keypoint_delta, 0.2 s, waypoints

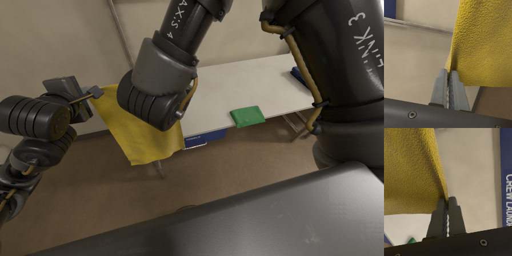R -80 288 408, -20 42 89, -9 -91 41, 5. L -329 288 350, -19 42 89, 9 91 -41, 5. Base. Head -14 54. Camera 1603, 0 81 58, 100 0 0

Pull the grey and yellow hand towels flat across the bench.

R501501504501505498500497502 L502501505500504498499496502 B499500501 E500500
